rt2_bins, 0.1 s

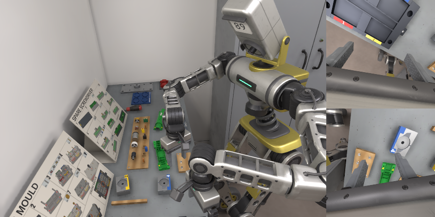R 439 47 122, 0 0 -100, 97 24 0, 59. L 466 297 152, 0 0 -100, 0 -100 0, 110. Base. Camera 669 648 758, -26 -81 -52, -94 34 -7

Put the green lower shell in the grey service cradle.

0 128 128 128 128 128 128 117 128 128 128 128 128 128 0 136 128 128
